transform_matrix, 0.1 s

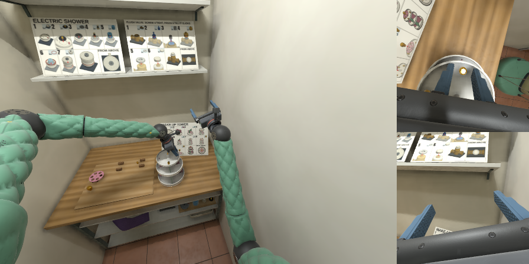R 817 47 1395, 85 48 24, 42 -87 26, 110. L 787 216 1062, 11 -36 -93, -95 -31 0, 33. Base. Camera 154 13 1714, 80 6 -59, 8 -100 0
right matrix: -0.334 0.416 0.846 0.817 0.124 -0.870 0.477 0.047 0.934 0.264 0.239 1.395; gripper: 0.110
left matrix: 0.289 -0.951 0.112 0.787 -0.882 -0.310 -0.355 0.216 0.372 0.004 -0.928 1.062; gripper: 0.033
base: 0.000 0.000 0.000

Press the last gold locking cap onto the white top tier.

right matrix: -0.333 0.416 0.846 0.816 0.125 -0.870 0.477 0.047 0.934 0.265 0.238 1.395
left matrix: 0.343 -0.930 0.135 0.791 -0.866 -0.368 -0.339 0.241 0.365 0.000 -0.931 1.093; gripper: 0.037
